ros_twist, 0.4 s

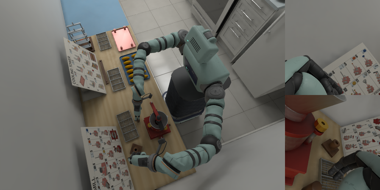R 573 155 109, 0 0 -100, 48 88 0, 44, tips 13 11 104, 18 67 105, 3 67 105. L 659 384 341, 19 -37 -91, -97 8 -24, 0, tips 18 -37 67, 15 -39 104, 5 -37 62. Base. Camera 605 408 1047, -10 -37 -92, -94 33 -3

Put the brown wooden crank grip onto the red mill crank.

right_twist: {linear: {x: 0.007, y: 0.007, z: -0.015}, angular: {x: 0.00, y: 0.00, z: 0.00}}
right_gripper: {position: 0.044}
right_thumb: {thumb_x: 0.000, thumb_y: 0.000, thumb_z: 0.000}
right_index: {index_x: 0.000, index_y: 0.000, index_z: 0.000}
right_middle: {middle_x: 0.000, middle_y: 0.000, middle_z: 0.000}
left_twist: {linear: {x: -0.002, y: -0.001, z: 0.001}, angular: {x: 0.00, y: 0.00, z: 0.00}}
left_gripper: {position: 0.000}
left_thumb: {thumb_x: 0.000, thumb_y: 0.000, thumb_z: 0.000}
left_index: {index_x: 0.000, index_y: 0.000, index_z: 0.000}
left_middle: {middle_x: 0.000, middle_y: 0.000, middle_z: 0.000}
cmd_vel: {linear: {x: 0.000, y: 0.000}, angular: {z: 0.000}}
